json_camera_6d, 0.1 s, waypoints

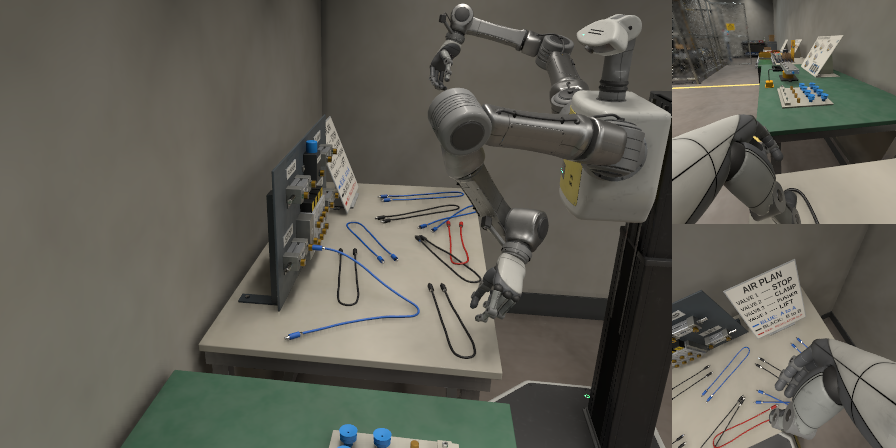R 359 -480 1986, 0 89 -45, -51 39 77, 24, tips 15 30 134, 25 71 135, 6 70 135, -11 71 131. L 302 193 1285, -55 77 31, 2 -36 93, 27, tips 15 -20 123, 17 -80 124, 7 -47 80, -10 -43 71. Base. Camera 759, 0 -93 -37
{"right": {"position": [0.359, -0.480, 1.986], "rotation": [-0.860, -0.228, -0.456, -0.510, 0.389, 0.767], "gripper": 0.024, "thumb": [0.015, 0.030, 0.134], "index": [0.025, 0.071, 0.135], "middle": [0.006, 0.070, 0.135], "ring": [-0.011, 0.071, 0.131]}, "left": {"position": [0.302, 0.193, 1.285], "rotation": [-0.833, -0.520, -0.187, 0.019, -0.364, 0.931], "gripper": 0.027, "thumb": [0.015, -0.020, 0.123], "index": [0.017, -0.080, 0.124], "middle": [0.007, -0.047, 0.080], "ring": [-0.010, -0.043, 0.071]}, "base": [0.000, 0.000, 0.000]}

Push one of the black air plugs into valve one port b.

{"right": {"position": [0.359, -0.495, 1.979], "rotation": [-0.859, -0.220, -0.463, -0.512, 0.387, 0.767], "gripper": 0.024, "thumb": [0.015, 0.030, 0.134], "index": [0.025, 0.071, 0.135], "middle": [0.006, 0.071, 0.135], "ring": [-0.011, 0.071, 0.131]}, "left": {"position": [0.302, 0.179, 1.278], "rotation": [-0.834, -0.520, -0.186, 0.023, -0.369, 0.929], "gripper": 0.025, "thumb": [0.015, -0.021, 0.122], "index": [0.017, -0.077, 0.123], "middle": [0.007, -0.047, 0.080], "ring": [-0.010, -0.043, 0.072]}, "base": [0.000, 0.001, 0.000]}
